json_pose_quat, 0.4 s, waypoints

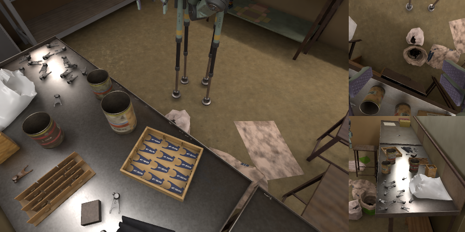R 538 -200 306, 0 0 -100, 0 100 0, 120. Base. Camera 1504 131 840, -55 -13 -82, -22 98 -1
{"arm": {"position": [0.538, -0.200, 0.306], "rotation": [0.000, 0.000, 1.000, 0.000], "gripper": 0.120}, "base": [0.000, 0.000, 0.000]}

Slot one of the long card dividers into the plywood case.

{"base": [-0.004, -0.026, 0.008]}
